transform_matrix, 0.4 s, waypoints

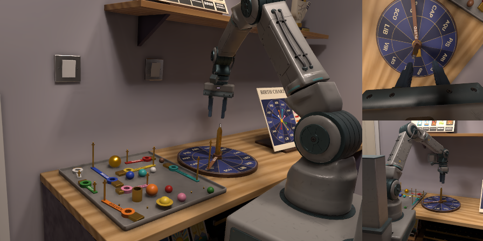R 538 -257 190, 0 1 -100, 91 41 0, 39. Base. Camera -127 722 423, 64 -74 -22, -75 -66 6
matrix: -0.410 0.912 0.002 0.538 0.912 0.410 0.007 -0.257 0.006 0.004 -1.000 0.190; gripper: 0.039
base: 0.000 0.000 0.000

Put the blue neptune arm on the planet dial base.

matrix: -0.680 0.733 0.002 0.575 0.733 0.680 0.003 -0.111 0.001 0.004 -1.000 0.190
